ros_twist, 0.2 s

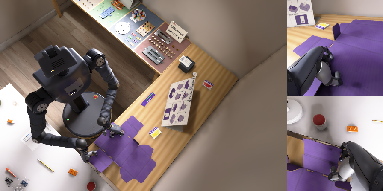R 486 -220 74, 42 45 -78, 0 -87 -50, 27, tips 17 18 106, 16 75 108, 6 44 74, -10 40 66, -21 39 59. L 490 14 0, 37 -30 -88, -63 -78 0, 29, tips 18 -16 107, 16 -75 108, 6 -43 75, -10 -40 66, -21 -39 60. Base. Camera 702 -129 1683, -18 32 -93, 71 70 10

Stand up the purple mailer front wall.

right_twist: {linear: {x: 0.003, y: -0.040, z: -0.020}, angular: {x: 0.00, y: 0.00, z: 0.00}}
right_gripper: {position: 0.027}
right_thumb: {thumb_x: 0.000, thumb_y: 0.000, thumb_z: 0.000}
right_index: {index_x: 0.000, index_y: 0.000, index_z: 0.000}
right_middle: {middle_x: 0.000, middle_y: 0.000, middle_z: 0.000}
right_ring: {ring_x: 0.000, ring_y: 0.000, ring_z: 0.000}
right_little: {little_x: 0.000, little_y: 0.000, little_z: 0.000}
left_twist: {linear: {x: 0.000, y: 0.000, z: 0.000}, angular: {x: 0.00, y: 0.00, z: 0.00}}
left_gripper: {position: 0.032}
left_thumb: {thumb_x: 0.000, thumb_y: 0.000, thumb_z: 0.000}
left_index: {index_x: 0.000, index_y: 0.000, index_z: 0.000}
left_middle: {middle_x: 0.000, middle_y: 0.000, middle_z: 0.000}
left_ring: {ring_x: 0.000, ring_y: 0.000, ring_z: 0.000}
left_little: {little_x: 0.000, little_y: 0.000, little_z: 0.000}
cmd_vel: {linear: {x: 0.000, y: 0.000}, angular: {z: 0.00}}
